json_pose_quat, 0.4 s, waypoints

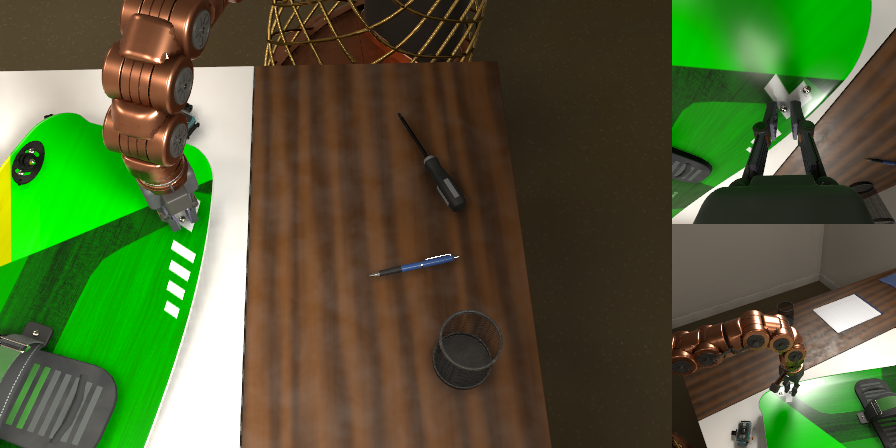R 731 293 65, -1 -1 -100, -96 29 1, 16. Camera 954 839 1082, -32 -33 -89, -70 72 -1
{"arm": {"position": [0.731, 0.293, 0.065], "rotation": [0.007, 0.595, -0.804, -0.001], "gripper": 0.016}}

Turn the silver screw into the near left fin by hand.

{"arm": {"position": [0.731, 0.294, 0.063], "rotation": [0.004, 0.886, -0.463, -0.002], "gripper": 0.015}}
